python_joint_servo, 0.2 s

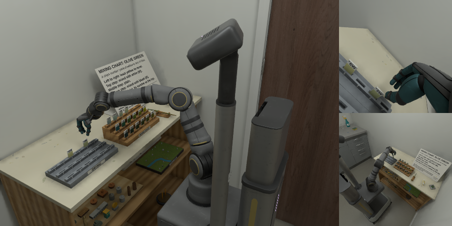R joints 30 26 56 85 -48 43 40, 601 97 901, 11 0 -99, 99 -1 11, 16, tips 13 25 105, 18 53 106, 3 54 105. Torso joints 348. Base. Camera -280 794 1535, 47 -75 -46, -86 -51 -3
arm.servo_j([0.528, 0.459, 0.973, 1.475, -0.843, 0.757, 0.698])
arm.gripper.move(0.016)
arm.move_thumb(0.013, 0.025, 0.105)
arm.move_index(0.018, 0.053, 0.106)
arm.move_middle(0.003, 0.054, 0.105)
torso.move(0.348)
base.move(0.000, 0.000, 0.000)

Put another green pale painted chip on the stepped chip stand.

arm.servo_j([0.484, 0.467, 0.946, 1.492, -0.879, 0.739, 0.751])
